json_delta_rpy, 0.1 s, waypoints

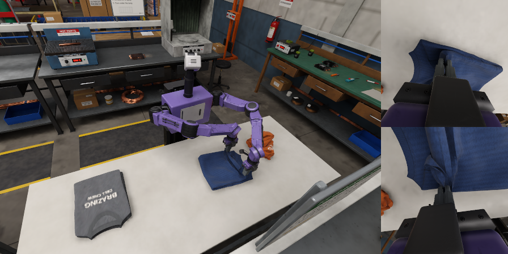R 385 174 901, 0 2 -100, -14 -99 -2, 5. L 603 148 904, -1 -6 -100, -4 -100 6, 8. Base. Camera 974 -574 1909, -62 41 -67, 50 86 7

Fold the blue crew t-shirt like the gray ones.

{"right": {"position": {"x": 2.1, "y": 19.6, "z": -40.0}, "rotation": {"roll": 1.5, "pitch": -0.3, "yaw": 0.0}, "grip": 0.00}, "left": {"position": {"x": 3.1, "y": 21.3, "z": -40.0}, "rotation": {"roll": 0.7, "pitch": -0.1, "yaw": 0.0}, "grip": 0.07}}
